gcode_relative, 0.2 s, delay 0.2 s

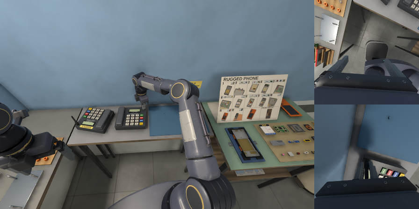R 643 -152 59, 0 0 -100, -100 -8 0, 15. L 300 232 289, 0 0 -100, 0 -100 0, 110. Base. Camera 48 -28 702, 65 -25 -72, -35 -93 0

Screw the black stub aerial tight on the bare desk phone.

T1 G91 G1 X0.0 Y0.0 Z0.0 A0.0 B0.0 C0.0 S9.7
